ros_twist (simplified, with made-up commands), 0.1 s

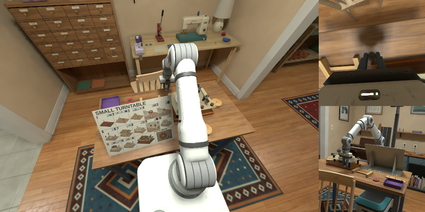R 698 -51 872, 0 0 -100, 0 -100 0, 24. Base. Head -11 51. Camera -2 136 1546, 61 -11 -78, -18 -98 0

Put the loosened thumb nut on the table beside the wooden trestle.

twist: {linear: {x: 0.003, y: 0.001, z: -0.124}, angular: {x: -0.03, y: -0.04, z: -0.10}}
gripper: {position: 0.014}
cmd_vel: {linear: {x: 0.000, y: 0.000}, angular: {z: 0.00}}
head: {pan: 0.00, tilt: 0.00}
